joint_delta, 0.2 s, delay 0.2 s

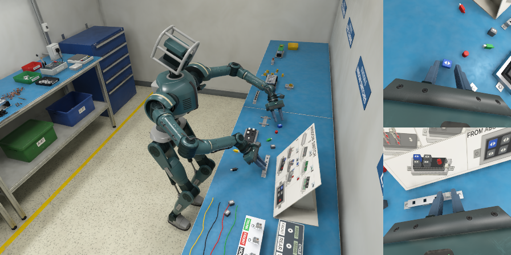R joints 81 35 -102 95 -146 54 76, 613 -132 47, 71 8 -70, 12 -99 1, 20. L joints 72 63 -86 80 -67 41 -43, 586 329 48, 48 -48 -73, -70 -72 1, 37. Torso joints 396. Base. Camera 822 -1228 1101, -41 70 -59, 89 46 -6

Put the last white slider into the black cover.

R489486501473494487498500 B500500500
